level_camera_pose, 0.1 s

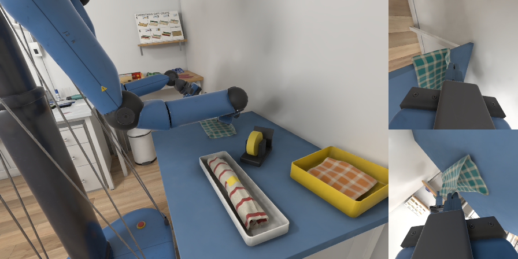R 88 305 761, -9 55 83, -35 76 -54, 2. L 35 314 973, 73 67 8, 67 -74 8, 2. Base. Camera 397, -4 42 91, 100 10 0
R522576440491555583465576446002 L509579493573567508567426508002 B500500500

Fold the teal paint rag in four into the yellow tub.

R519578439491556582474578443000 L506581493575565510565424508000
